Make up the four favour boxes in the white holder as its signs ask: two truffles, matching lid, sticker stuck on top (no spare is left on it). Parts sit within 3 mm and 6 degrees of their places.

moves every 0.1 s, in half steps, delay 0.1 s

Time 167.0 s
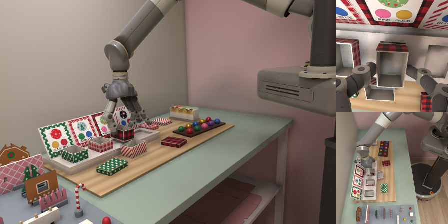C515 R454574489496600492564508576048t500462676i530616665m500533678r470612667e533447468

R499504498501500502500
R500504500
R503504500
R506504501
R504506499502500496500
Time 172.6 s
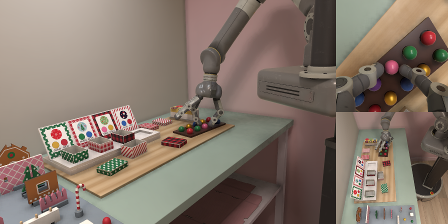C515 R536584528485598486401485501026t500473676i530623658m500523678r470623658e604440510

hold
Rt500504500i500504497m500497501
Rt500504500m500496500
Rt500504500m500496500
Rt500500501m500499500
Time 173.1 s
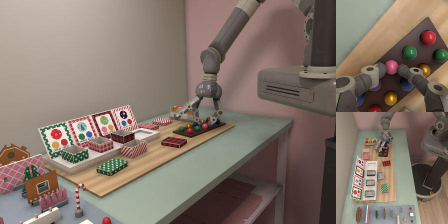C515 R536584528485598486401484501017t500478676i530625656m500518678r470625657e604440510

Rt500502499i500497503m500495498r500497502
Ri500494505r500494505
Rt500504498i500493506m500494498r500493506
Rt500504499i500494505r500492506
Ri500494505r500492506
Ri500495504r500494505
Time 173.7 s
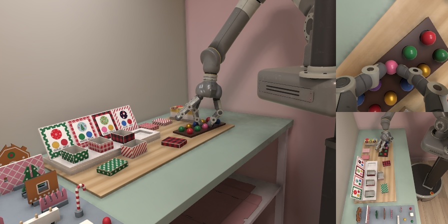C515 R536584528485598486401485501016t500478676i530619662m500517678r470618663e604440510

Ri500497502r500494504
R500498500i500499500r500497502
R500490500i500499500r500501499
R500484500i500497502r500499500
Ri500494504r500498501
